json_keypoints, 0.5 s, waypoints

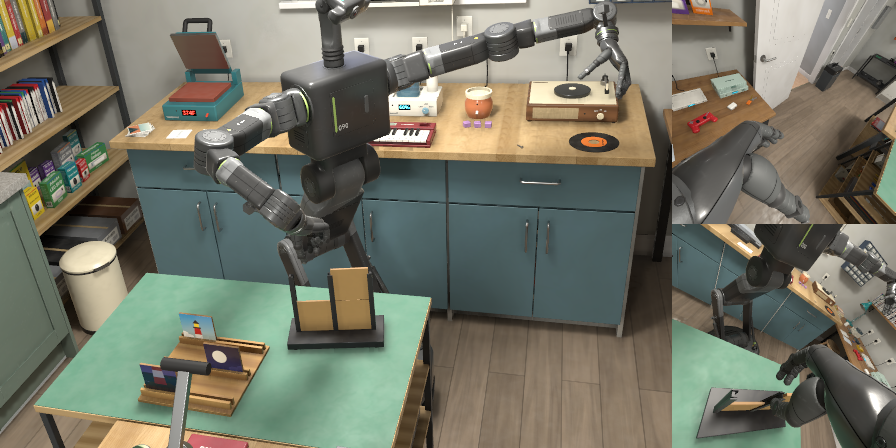R 413 -407 266, -3 4 -100, -43 90 5, 27, tips 15 26 124, 24 68 125, 7 68 125, -10 40 66, -22 39 59. L 499 573 450, -2 -74 -67, -94 -21 25, 96, tips 15 12 123, 21 -106 124, 4 -106 125, -13 -107 122, -28 -104 102. Base. Camera 1719 -1150 1215, -73 46 -50, 58 81 -9
{"right": {"points": [417.0, -411.2, 385.5, 423.1, -427.9, 264.5, 403.1, -385.8, 266.7], "thumb": [15.2, 26.0, 124.3], "index": [23.6, 67.5, 125.3], "middle": [6.5, 67.7, 125.5], "ring": [-10.1, 40.5, 65.7], "little": [-21.6, 38.9, 59.5]}, "left": {"points": [500.9, 661.7, 530.6, 444.2, 560.9, 464.4, 553.8, 585.4, 435.0], "thumb": [15.0, 12.0, 123.1], "index": [21.1, -105.6, 124.2], "middle": [4.0, -106.2, 125.3], "ring": [-12.6, -106.9, 121.5], "little": [-28.1, -104.4, 102.2]}, "base": [0.0, 0.0, 0.000]}

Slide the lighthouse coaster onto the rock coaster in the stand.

{"right": {"points": [375.5, -469.4, 382.6, 369.4, -487.2, 261.8, 377.4, -441.3, 263.7], "index": [23.6, 67.6, 125.3], "middle": [6.5, 67.5, 125.7], "ring": [-10.2, 40.6, 65.8], "little": [-21.4, 38.8, 59.5]}, "left": {"points": [500.4, 661.4, 531.1, 443.9, 560.6, 464.7, 553.5, 585.1, 435.5]}}
